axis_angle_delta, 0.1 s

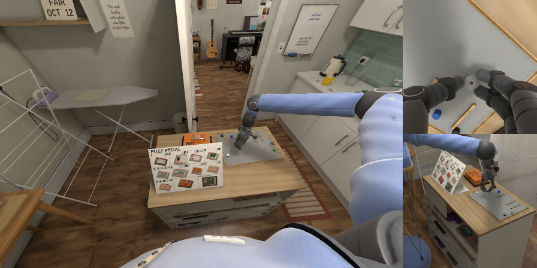R 713 -383 88, 1 0 -100, -59 81 -1, 15, tips 0 -20 176, 15 17 177, -15 18 178. Base. Camera 137 -19 866, 68 -9 -73, -13 -99 0

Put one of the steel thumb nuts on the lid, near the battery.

position: 1.6 5.3 0.7; rotation: 0.01 0.01 1.00 11.0; gripper: 0.0; thumb: 0.0 0.7 -0.2; index: 0.0 -0.5 -0.2; middle: 0.0 -0.6 -0.2
base: 0.0 0.0 0.0
